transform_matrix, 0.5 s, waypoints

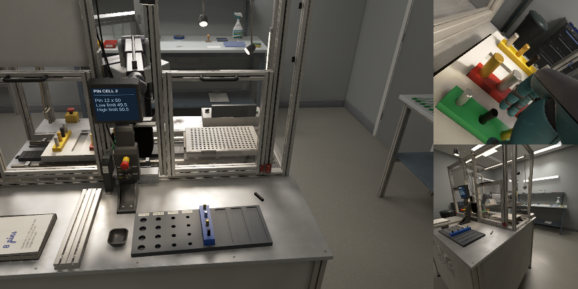R 661 -515 1016, -4 1 -100, -61 -79 1, 42, tips 16 19 122, 21 75 124, 4 75 124, -13 75 119, -28 71 108. Base. Camera 1932 -1154 1718, -62 62 -49, 70 71 2
matrix: 0.788 -0.614 -0.035 0.661 -0.614 -0.789 0.011 -0.515 -0.035 0.013 -0.999 1.016; gripper: 0.042; thumb: 0.016 0.019 0.122; index: 0.021 0.075 0.124; middle: 0.004 0.075 0.124; ring: -0.013 0.075 0.119; little: -0.028 0.071 0.108
base: 0.000 0.000 0.000

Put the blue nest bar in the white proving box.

matrix: 0.934 -0.357 -0.026 0.635 -0.357 -0.934 0.003 -0.427 -0.025 0.007 -1.000 1.064; gripper: 0.041; thumb: 0.015 0.020 0.122; index: 0.021 0.075 0.123; middle: 0.004 0.075 0.123; little: -0.028 0.077 0.108
